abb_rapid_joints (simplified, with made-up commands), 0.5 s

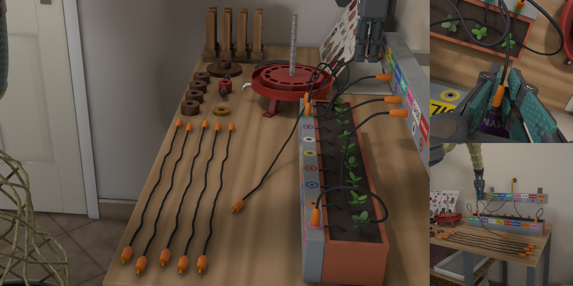R joints 111 -7 13 46 -11 -67 29, 999 -40 221, -1 0 -100, 23 97 -1, 13. Torso joints 709. Base. Camera 494 -1295 642, 11 89 -45, 99 -12 0
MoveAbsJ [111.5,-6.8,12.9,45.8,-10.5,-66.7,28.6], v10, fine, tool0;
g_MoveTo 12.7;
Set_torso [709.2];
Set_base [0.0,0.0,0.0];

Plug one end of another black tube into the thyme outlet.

MoveAbsJ [107.8,-7.0,12.5,38.5,-10.7,-69.9,27.5], v60, fine, tool0;
g_MoveTo 0.0;
